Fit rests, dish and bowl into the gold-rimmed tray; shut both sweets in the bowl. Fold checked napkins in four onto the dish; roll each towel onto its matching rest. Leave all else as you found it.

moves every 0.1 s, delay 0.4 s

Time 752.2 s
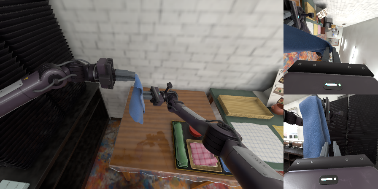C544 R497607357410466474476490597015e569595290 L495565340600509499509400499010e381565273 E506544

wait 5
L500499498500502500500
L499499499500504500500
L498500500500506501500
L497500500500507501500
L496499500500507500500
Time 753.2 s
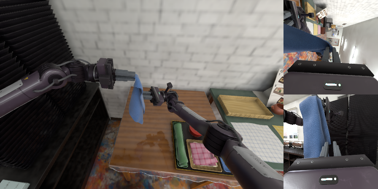C544 R497607357410466474476490597015e569595290 L495565340600509499509400499010e381565273 E506544

L496499499500508500500
L497499499500508500500
L497499500500508500500
L497500500500508500500
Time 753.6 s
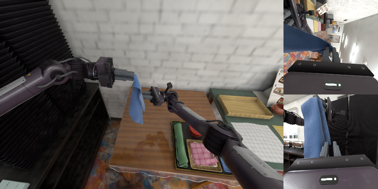C544 R497607357410466474476490597015e569595290 L494565340599509490509400499010e383565276 E506544

L497499500500507500500
L497499500500507500500
L497499501501508500500
L497499501501508500500
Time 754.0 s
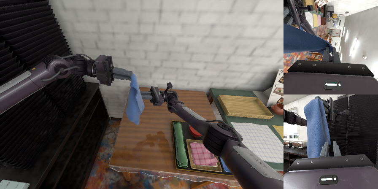C544 R497607357410466474476490597015e569595290 L492565341597509479509400498010e385565281 E506544

L497499501500508501500
L498499500500508501500
L498498500500507500500
L498499500500506499500
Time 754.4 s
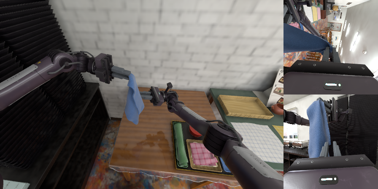C544 R497607357410466474476490597015e569595290 L490565341594509468508400497010e389562286 E506544

L498499500500504500500
hold
hold
hold
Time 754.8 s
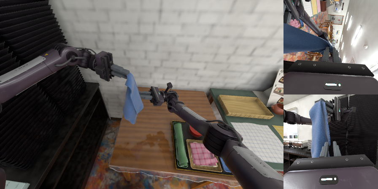C544 R497607357410466474476490597015e569595290 L488565342590509457508400496010e393556291 E506544

hold
L502499498
L503500498
L503500497
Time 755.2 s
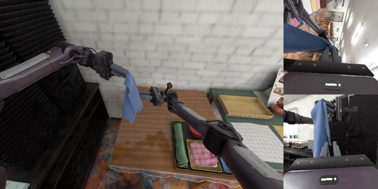C544 R497607357410466474476490597015e569595290 L487565343588509454508400496010e395554293 E506544

hold
hold
hold
R500498497
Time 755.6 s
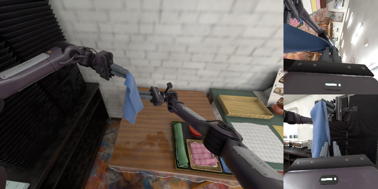C544 R497607357410466474476490597015e569595290 L488565343588509454508400496010e395554293 E506544

R499498497
R499498497
R498497496
hold
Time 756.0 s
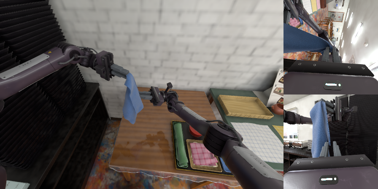C544 R497607357410466474476490597015e569595290 L488565343588509454508400496010e395554293 E506544

R499498497
hold
R500498497
hold
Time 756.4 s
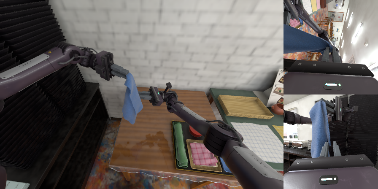C544 R496607356410466474476490597015e569595290 L488565343588509454508400496010e395554293 E506544

hold
hold
hold
hold
hold
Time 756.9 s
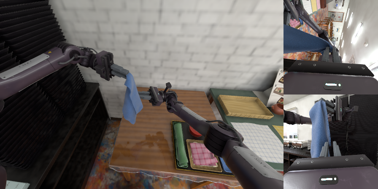C544 R496606356410466474476490597015e569595290 L488565343588509454508400496010e395554293 E506544

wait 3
R500499497
R499499496
hold
R501499498
hold
hold
R501498497500500500495
hold
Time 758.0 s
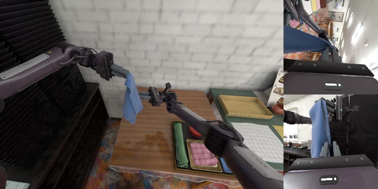C544 R495607356410466474476490597015e570595290 L488565343588509454508400496010e395554293 E506544

R501499498500500500495
R501499498
R501498498500500500497
hold
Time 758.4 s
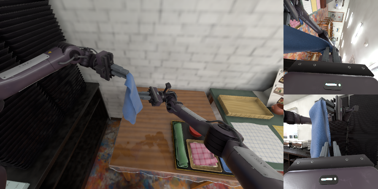C544 R495607356410466474476490597015e570595289 L488565343588509454508400496010e395554293 E506544

R501499497501500500497
R501499497
hold
hold
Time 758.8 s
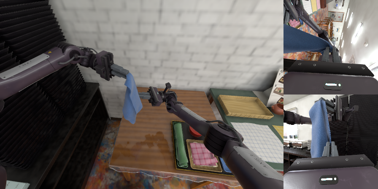C544 R495607356410466474476491597004e569595290 L488565343588509454508400496010e395554293 E506544

hold
R501498497500500500504
hold
R501499498
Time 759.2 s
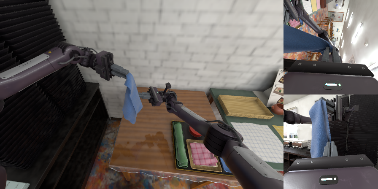C544 R495607356410466474476490597002e569595290 L488565343588509454508400496010e395554293 E506544

hold
hold
hold
hold
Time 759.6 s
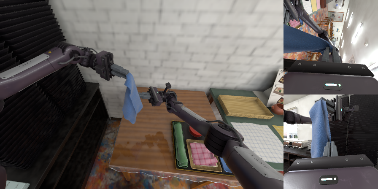C544 R495607356410466474476490597002e570595290 L488565343588509454508400496010e395554293 E506544

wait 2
R505492496503502499500 L498501498500500499500
R510484494506503499500 L495502498500499498500
R516477493509505498500 L491504498499499498500
R519472492511506497500 L489506497499498498500
R520470491512507497500 L487506497499498498500
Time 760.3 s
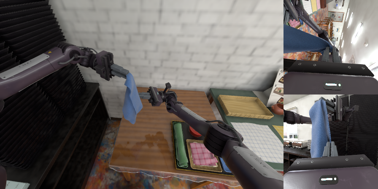C544 R495607356410466474476490597003e569595290 L488565343588509454508400496010e395554293 E506544

R519470491512506497500 L486506497499498498500
R519470492513506497500 L485509497499498497500
R518470492513506497500 L485511496499497495500
R514470492513505497500 L492515493499495493500
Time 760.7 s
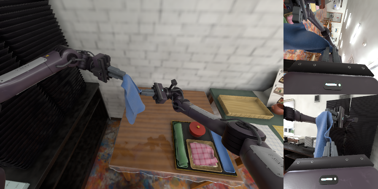C544 R501598354407472477483479596003e585589289 L484568342589506455505400497010e392556290 E506544

R511470491513505497500 L500517491499494491500
R508470491513504497500 L505514491499495491500
R507469491514504498500 L508511492499496493500
R506470492514504498500 L510509493500497494500
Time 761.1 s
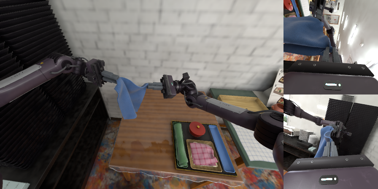C544 R509585351404481482491462592003e600573287 L477572342591501459501400499010e389560286 E506544

R506470492513504497500 L510508493500497494500
R505470491513503497500 L509508493500497494500
R505470491514503497500 L508508493500497494500
R505470491514503497500 L509508493499497494500
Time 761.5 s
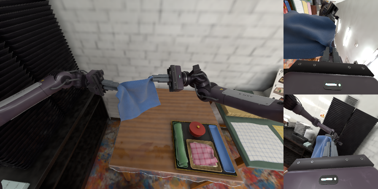C544 R513571348402489486496442581002e610554282 L479579338593488466487401500010e386574279 E506544

R506470492513503497500 L508508493499497495500
R506476493510502498500 L506507495500497496500
R505481495508502500500 L503506497500498497500
R504488498504501501500 L500505498499499499497
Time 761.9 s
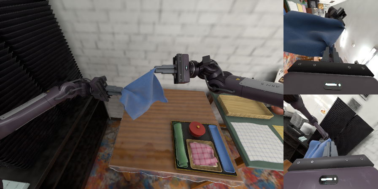C544 R514559345401495490496429570002e613544278 L482582336593481470479402499010e386579276 E506544

L499504499499500501505
L499501499500500501505
hold
L500499498500500500505
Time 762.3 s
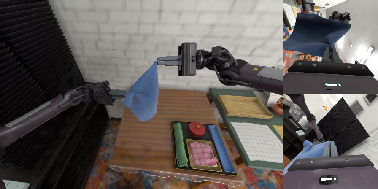C544 R516550342400501493495418557003e615535272 L485584335593473473472404498008e387585274 E506544

hold
L500499498500500500490
hold
L500499499500500500536
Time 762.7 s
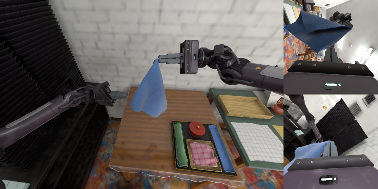C544 R516549343400500493496418558002e615536272 L485585335593474474473404499003e387585274 E506544

hold
hold
hold
hold
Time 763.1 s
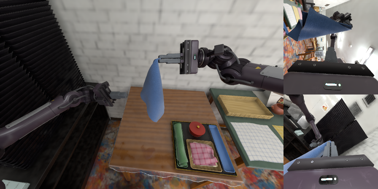C544 R516549343400500493496418558002e615536272 L485585334593474474473404499000e387585273 E506544

hold
hold
hold
hold
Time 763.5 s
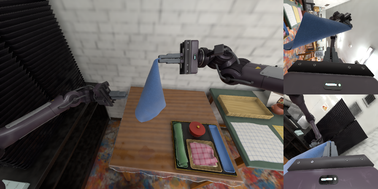C544 R516549343400500493496418558002e615536272 L485585335593474474473404499012e387585273 E506544

hold
hold
hold
hold
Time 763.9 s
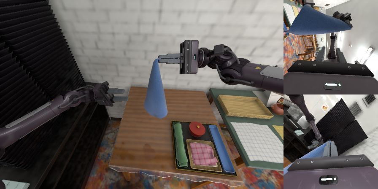C544 R516549343400500493496418558002e615536272 L485585335593474474473404499036e387585274 E506544

hold
hold
hold
hold
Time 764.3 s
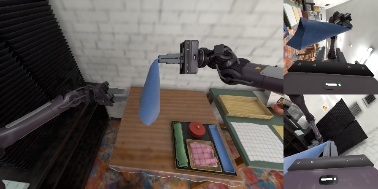C544 R516549343400500493496418558002e615536272 L485585335593474474473404499036e387585274 E506544

L499499499
hold
hold
hold
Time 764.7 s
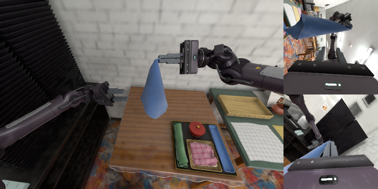C544 R516549343400500493496418558002e615536272 L485585335593474474473404499036e387585274 E506544

L494503500501500499500
L486508503501500497500
L477513505501499496500
L473516507501499495500
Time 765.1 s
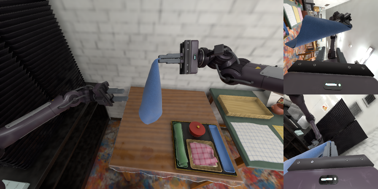C544 R516549343400500493496418558002e615536272 L485585335593474474473404499036e387585273 E506544

L476520508501498493500
L483525508501497492500
L492530508501497492500
L501531508500496492500
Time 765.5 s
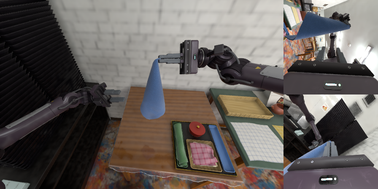C544 R516549343400500493496418558002e615536272 L479589336592471474470405498036e386585273 E506544

L506532508499496492500
L506531507500496493500
L504524505500496494500
L503516503499497496500
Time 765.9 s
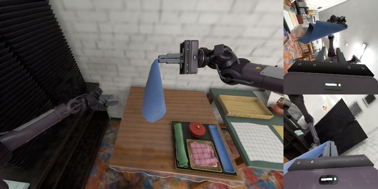C544 R516549343400500493496418558002e615536272 L471600341589461477459409495036e390590274 E506544

L502507501
hold
L500499499
hold
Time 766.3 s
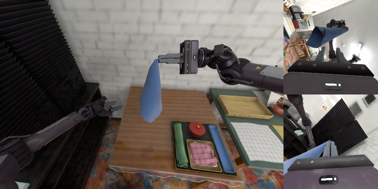C544 R516549343400500493496418558002e615536272 L472613344586452483450414492036e399599277 E506544

hold
hold
hold
hold
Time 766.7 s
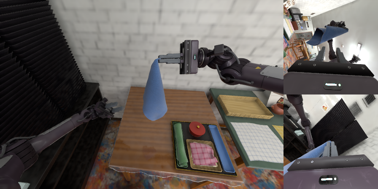C544 R516549343400500493496418558002e615536272 L473615345585450484449415493036e400601277 E506544

hold
hold
hold
hold
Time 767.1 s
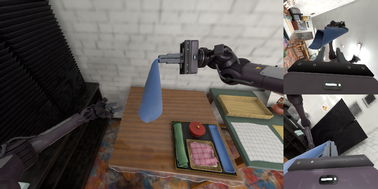C544 R516549343400500493496418558002e615536272 L473615345585450484449414493036e400601277 E506544

hold
hold
hold
hold
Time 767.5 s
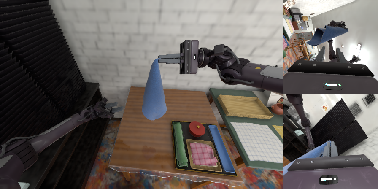C544 R516549343400500493496418558002e615536272 L473615345585450484449414493036e400601277 E506544

hold
hold
hold
hold
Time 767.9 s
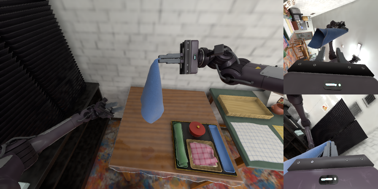C544 R516549343400500493496418558002e615536272 L473615345585450484449414493036e400601277 E506544

hold
hold
hold
hold
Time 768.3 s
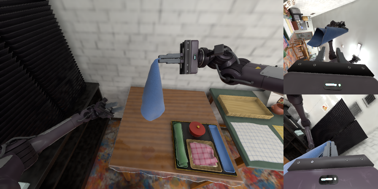C544 R516549343400500493496418558002e615536272 L473615345585450484449414493036e400601277 E506544

hold
hold
hold
hold
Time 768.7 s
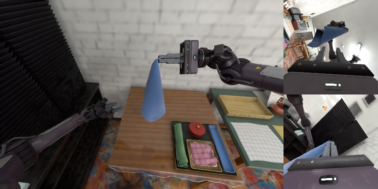C544 R516549343400500493496418558002e615536272 L473615345585450484449414493036e400601277 E506544

hold
hold
hold
hold
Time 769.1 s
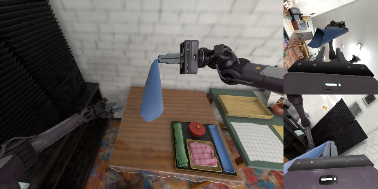C544 R516549343400500493496418558002e615536272 L473615345585450484449414493036e400601277 E506544

hold
hold
hold
hold
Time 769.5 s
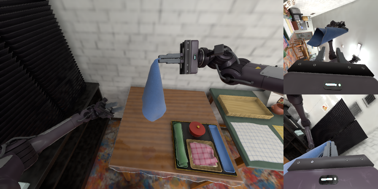C544 R516549343400500493496418558002e615536272 L473615345585450484449414493036e400601277 E506544

hold
hold
hold
hold
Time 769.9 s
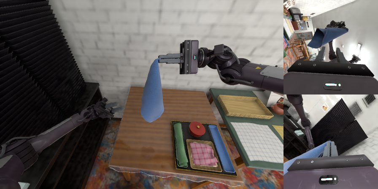C544 R516549343400500493496418558002e615536272 L473615345585450484449414493036e400601277 E506544

hold
hold
hold
hold
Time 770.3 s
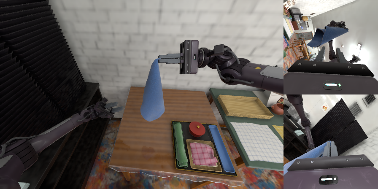C544 R516549343400500493496418558002e615536272 L473615345585450484449414493036e400601277 E506544

hold
Le504505499
hold
Le506507499
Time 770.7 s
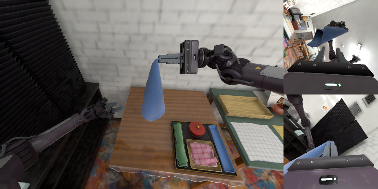C544 R516549343400500493496418558002e615536272 L473615345585450484449414493036e400601277 E506544

hold
Le509508501
hold
R500498499 L501499499500499498490e511509501
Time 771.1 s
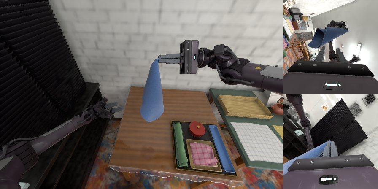C544 R516549343400500493496418558002e615536272 L473615345585450484449414492036e401602276 E506544

R499494499 L501496503499498495500e514512500
R497490499 L502495505497497492500e516515498
R496486499 L501492508495497489500
R495484499 L502490510494496487500
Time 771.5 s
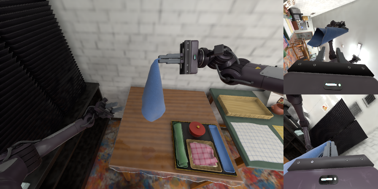C544 R516549343400500493496418558002e615536272 L473615345585451484449414493036e403604275 E506544

R495484499 L503489511494495486500
R495483500 L504488510495495486500
R495483500 L506487510495495486500
R495483500 L508486509494495486500
